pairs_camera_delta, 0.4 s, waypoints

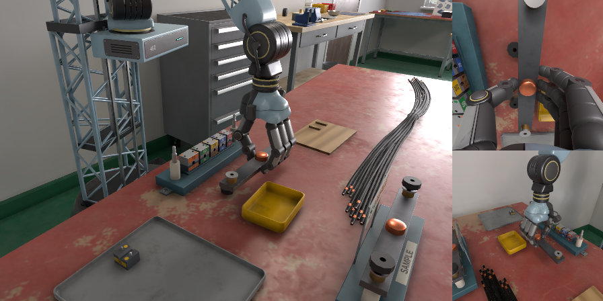R 88 17 851, 0 89 45, 81 26 -52, 32, tips 0 -28 175, 30 27 178, 0 26 178, -30 27 178. Camera 477, 3 -88 -47

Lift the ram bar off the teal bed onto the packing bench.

position x=-35 y=+11 z=+12 rotation rx=+0.0 ry=-0.4 rz=-0.2 grip=-15 thumb thumb_x=+0 thumb_y=+29 thumb_z=-12 index index_x=+0 index_y=-17 index_z=-5 middle middle_x=+0 middle_y=-18 middle_z=-5 ring ring_x=+0 ring_y=-16 ring_z=-5
